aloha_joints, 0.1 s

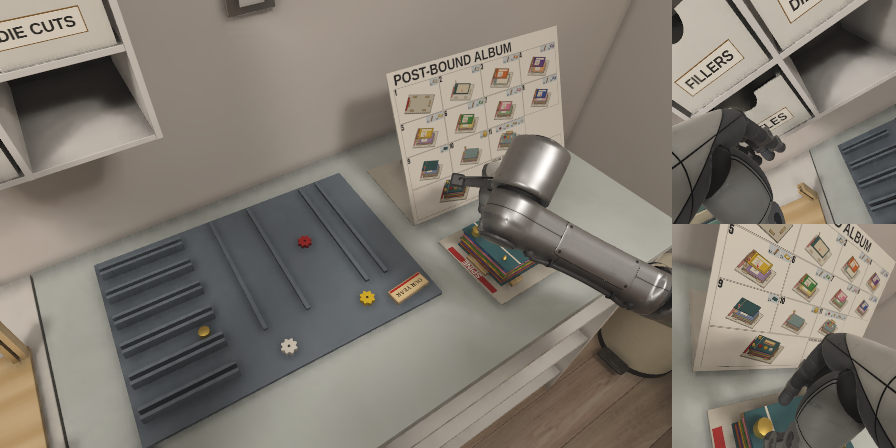R joints 6 31 -18 121 -5 -106 75, 507 -396 880, 1 0 -100, 58 -82 0, 17, tips 15 28 134, 16 74 136, 6 47 80, -11 44 71. L joints 64 64 -48 117 58 -85 63, 673 251 1166, 0 0 -100, -100 0 0, 104, tips 9 10 133, 25 -112 135, 7 -113 135, -11 -113 131. Torso joints 787. Base. Camera 253 168 1473, 51 -44 -74, -65 -76 0
[1.123, 1.116, -0.839, 2.046, 1.021, -1.492, 1.099, 1.00, 0.009, 0.010, 0.133, 0.025, -0.112, 0.135, 0.007, -0.113, 0.135, -0.011, -0.113, 0.131, 0.098, 0.534, -0.307, 2.109, -0.094, -1.854, 1.303, 0.16, 0.015, 0.028, 0.134, 0.016, 0.074, 0.136, 0.006, 0.047, 0.080, -0.011, 0.044, 0.071, 0.787, 0.000, 0.000, 0.000]

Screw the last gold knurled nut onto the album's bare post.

[1.123, 1.116, -0.839, 2.045, 1.021, -1.491, 1.098, 1.00, 0.009, 0.010, 0.133, 0.025, -0.112, 0.135, 0.007, -0.113, 0.135, -0.011, -0.113, 0.131, 0.102, 0.534, -0.312, 2.107, -0.091, -1.850, 1.297, 0.17, 0.014, 0.028, 0.134, 0.016, 0.074, 0.135, 0.007, 0.047, 0.080, -0.011, 0.044, 0.071, 0.787, 0.000, 0.000, 0.000]
